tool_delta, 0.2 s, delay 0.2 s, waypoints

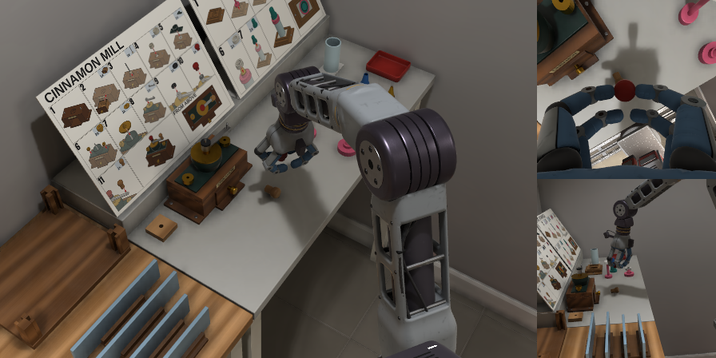R 42 1076 991, -8 98 19, 91 0 41, 24, tips 19 -21 131, 18 18 131, -18 12 129, -18 -12 129. Camera 1194, 0 75 66, 100 -1 0

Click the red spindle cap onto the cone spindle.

R565411461504500485484t500504498i500493497m500499499r500501499
